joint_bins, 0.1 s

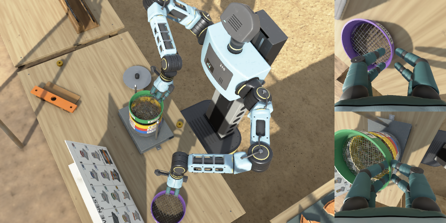R joints 129 22 -107 110 -70 74 69, 417 -11 213, 24 5 -97, -95 -22 -24, 0, tips 18 -6 130, 19 7 130, -19 7 130, -19 -7 130. L joints 103 58 -113 93 -98 76 -94, 537 359 62, 15 18 -97, -62 -75 -24, 19, tips 19 18 131, 19 -18 131, -19 -18 131, -19 18 131. Torso joints 624. Base. Camera 816 599 1458, -28 -37 -88, -87 48 8

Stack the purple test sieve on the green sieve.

128 128 128 128 128 128 128 0 128 128 128 128 128 128 128 128 128 128 128 128 128 128 128 128 128 128 128 44 128 128 128 128 128 128 128 128 128 128 128 128 128 128 128 128
